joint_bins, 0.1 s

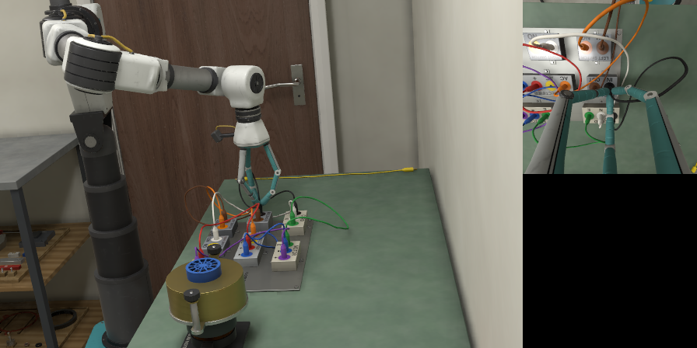R joints 85 72 -106 123 77 -73 1, 452 -351 68, 1 0 -100, 62 79 0, 4, tips 0 -7 199, 8 6 199, -7 4 199. Torso joints 460. Base. Camera 516 -1955 664, -3 95 -31, 99 0 -11

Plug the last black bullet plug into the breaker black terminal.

128 128 128 128 128 128 128 10 128 128 128 128 128 128 128 128 128 128 128 128 128
